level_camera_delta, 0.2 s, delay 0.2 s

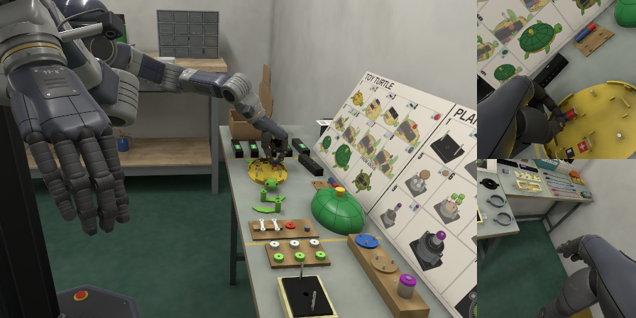R -158 191 351, 0 100 0, 70 0 -71, 96, tips 15 -12 123, 21 106 124, 4 106 125, -13 107 122, -28 104 102. L 113 410 980, 0 100 0, -100 0 -5, 0, tips 15 -44 123, 16 -60 124, 7 -44 71, -10 -40 63, -21 -39 57. Camera 436, 1 38 92, 100 -3 0

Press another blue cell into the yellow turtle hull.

R500500500 L500494499500500500500t500498500i500502500m500500499r500499500l500500500
